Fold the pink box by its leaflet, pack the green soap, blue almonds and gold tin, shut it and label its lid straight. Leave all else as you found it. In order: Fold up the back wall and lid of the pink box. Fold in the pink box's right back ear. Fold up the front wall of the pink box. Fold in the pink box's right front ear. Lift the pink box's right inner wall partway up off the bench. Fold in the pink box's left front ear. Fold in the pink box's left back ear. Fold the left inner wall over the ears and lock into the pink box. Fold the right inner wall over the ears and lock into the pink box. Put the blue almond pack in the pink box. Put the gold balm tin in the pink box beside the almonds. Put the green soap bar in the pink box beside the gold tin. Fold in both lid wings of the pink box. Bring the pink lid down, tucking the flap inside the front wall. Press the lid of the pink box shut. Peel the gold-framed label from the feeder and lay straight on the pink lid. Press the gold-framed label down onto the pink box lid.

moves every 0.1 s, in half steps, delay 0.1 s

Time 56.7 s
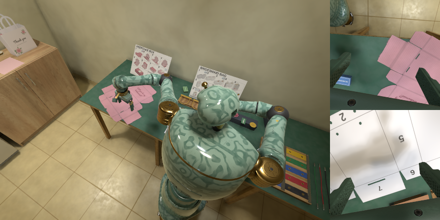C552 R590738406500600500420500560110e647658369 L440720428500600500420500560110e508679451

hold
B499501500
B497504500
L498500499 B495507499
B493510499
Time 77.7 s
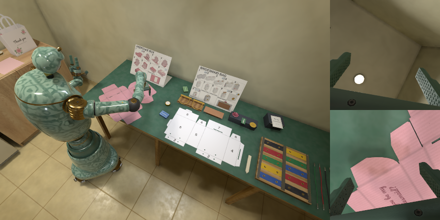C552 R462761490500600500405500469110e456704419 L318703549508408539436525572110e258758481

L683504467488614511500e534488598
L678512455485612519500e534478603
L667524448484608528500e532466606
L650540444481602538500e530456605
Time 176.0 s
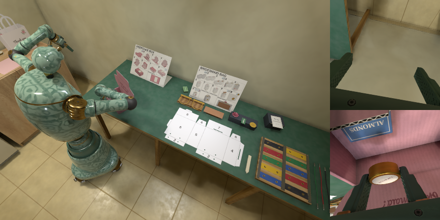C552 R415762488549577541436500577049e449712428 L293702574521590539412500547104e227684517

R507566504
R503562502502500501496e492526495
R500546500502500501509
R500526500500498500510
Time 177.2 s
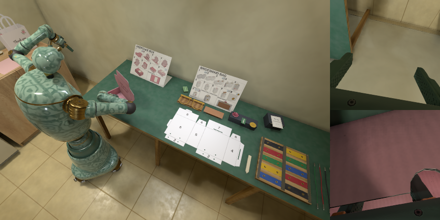C552 R415778487549577541436500577058e447720426 L293702574521590539412500547104e227685518

R477418476499500502500e509466515
R481422474494498506500
R488448466483496515500
R494474458472492525500
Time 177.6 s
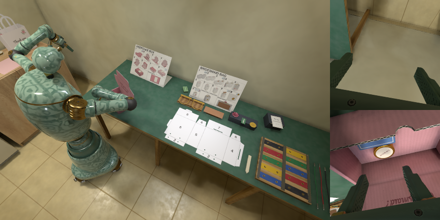C552 R409760481545580540435500576058e449713429 L293702574521590539412500547104e227685518

R495488452469490530500
R496492450468490532500
R496494450468490532500
R496494450470490533500
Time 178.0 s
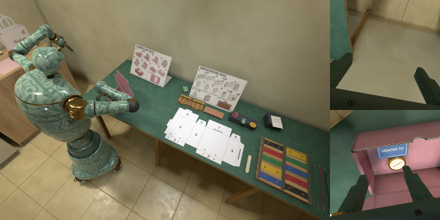C552 R409757471524595522429502570058e455707420 L293702574521590539412500547104e227685518

R495492452471490531500e513496454
R496492457474490526500
R497496475483494515500
R498498492494498506500
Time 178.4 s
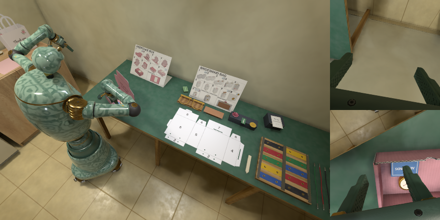C552 R408755461502600503424500565058e458706410 L293702574521590539412500547104e227684517

hold
hold
B500499499
B502497493
R501500498 B505492482
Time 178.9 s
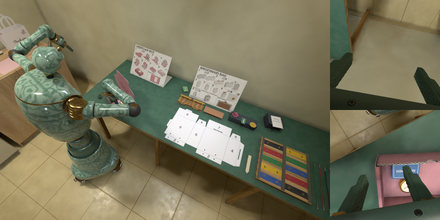C552 R408755461501600501424500564058e458705409 L293702574521590539412500547104e228684518

B508486469
B511480457
B514476447
B515472439
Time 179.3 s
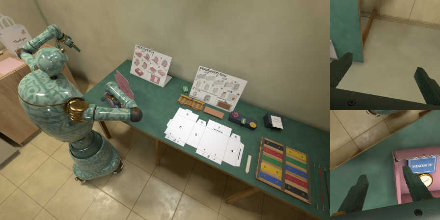C552 R417755452501600501430500571058e463705396 L313702576524590537417500555104e243685524

B516469432
B518467428
B518466427
B518466427
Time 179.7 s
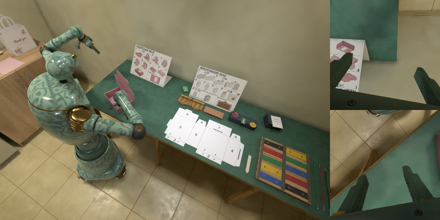C552 R437755429501600501446500584058e470705365 L361702571531590532430500571104e281684535

B517467429
B516469434
B515473441
B513478451
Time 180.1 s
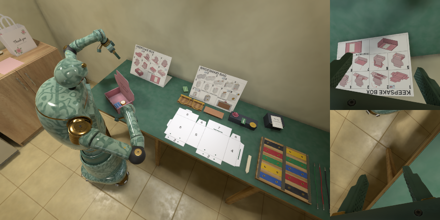C552 R453755400501600501465500594058e471706330 L409702555537590524447500585104e324684538

B510482461
B507487473
B503494486
B502498495
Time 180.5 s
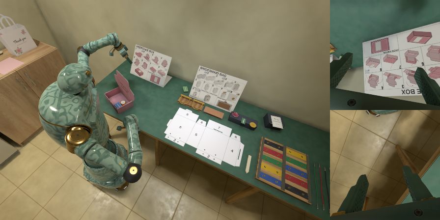C552 R459755382501600501477499597058e468706311 L434702541540590519458499591104e347684535

B504499496
B507498492
B511497487
B516495483
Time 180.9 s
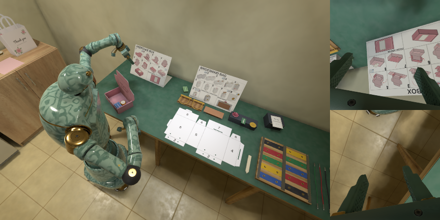C552 R459755381502600501479500598058e468706308 L437702541541589518459500591104e352684535

B519494480
B522493477
B524492473
B526491471
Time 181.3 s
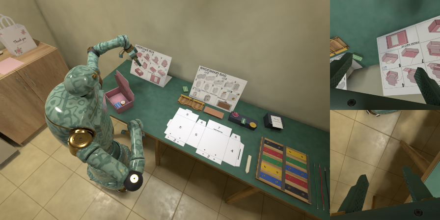C552 R467755374502600501485500599058e471706301 L456702535542590516465500594104e369685535

B527491470
B528491468
B529490468
B529490468
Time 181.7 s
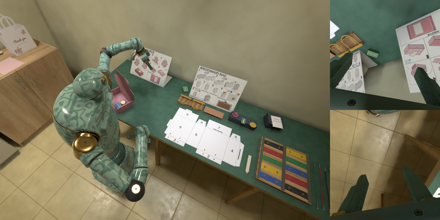C552 R477755363502600500494500600058e474706291 L481702524543590512474500597104e394684533

B528491469
B526491471
B524492473
B522493476
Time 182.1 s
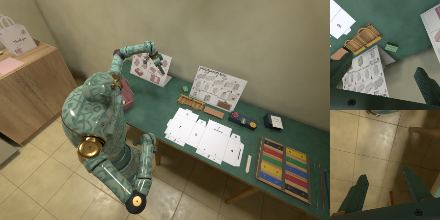C552 R486755351502600500504500600058e476706279 L506702511544590508483500599104e420684528

B519494479
B516495482
B513496486
B509497491
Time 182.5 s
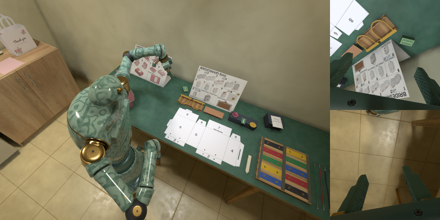C552 R492755342502600500511500599058e477706271 L522702501544590505490499600104e438684523

B504499495
hold
hold
hold
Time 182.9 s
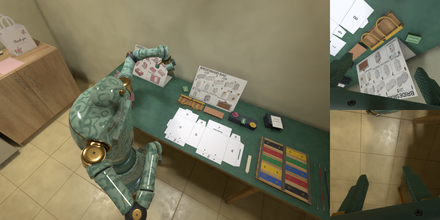C552 R493755340502600500513500599058e477706269 L527702498544590504492499600104e443684522

hold
L507508510
L513520525
L523538542
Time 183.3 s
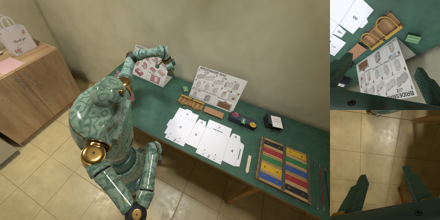C552 R493755340502600500513500599058e477706269 L527703499544590504492499600104e443685522

L533554558
L537562567
L538564570501498497500
L541566571
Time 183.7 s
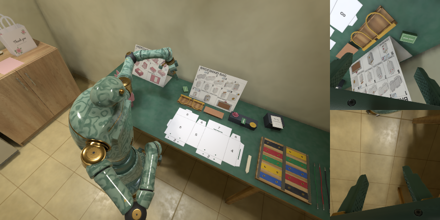C552 R493755340502600500513500599058e477706269 L534714510544590504492500600104e442685522

L541564571
L541566571
L539568568
L537572558
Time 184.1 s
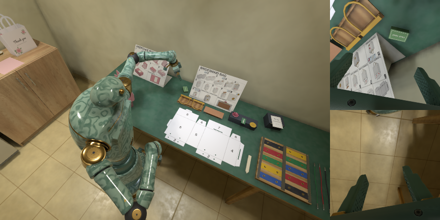C552 R493755340502600500513500599058e477706269 L542727524544590504492500600104e447686522

L537576547501498497500
L535584533
L531592519
L528592509
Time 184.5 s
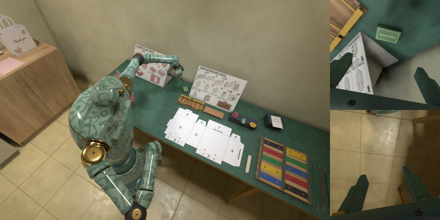C552 R493755340502600500513500599058e477706269 L551746537545589504491500600104e456688520

L526590504
L518568501
L513542499e526508490
L505520498
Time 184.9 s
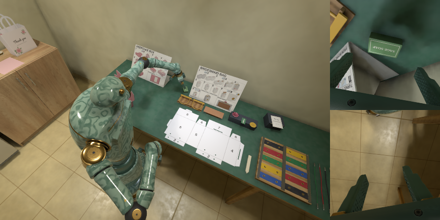C552 R493755340502600500513500599058e477706269 L556765538545589504491500600104e466693517

hold
hold
hold
L504512498500502500500
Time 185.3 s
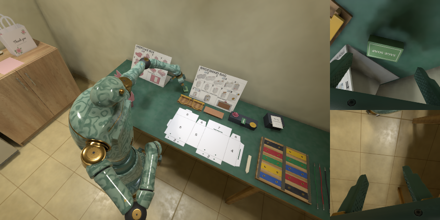C552 R493755340502600500513500599058e477705269 L557767538545589504491500600104e467693517

L508528499500502500496
L514542498500502500500
L517552499500502500486
L518546501
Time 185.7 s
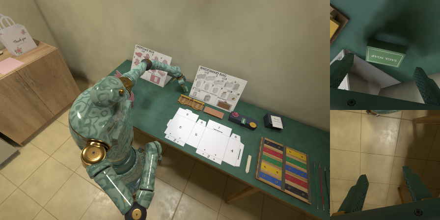C552 R493755340502600500513500599058e477706269 L559772538545589504492500600100e471695515

L515534500
L508518499
hold
hold
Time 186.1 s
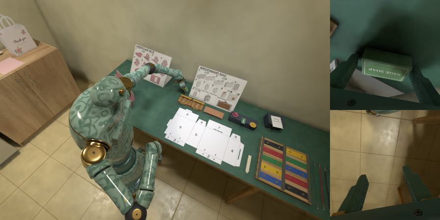C552 R493755340502600500513500599058e477706269 L562781537545589503493500600086e477701511

L498498501500500500480
hold
hold
L500498500
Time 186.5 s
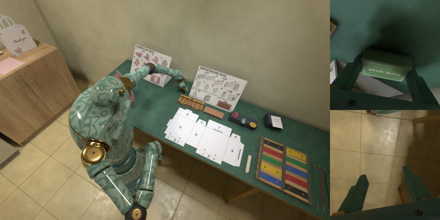C552 R493755340502600500513500599058e477706269 L562781538545589503493500600070e477701511

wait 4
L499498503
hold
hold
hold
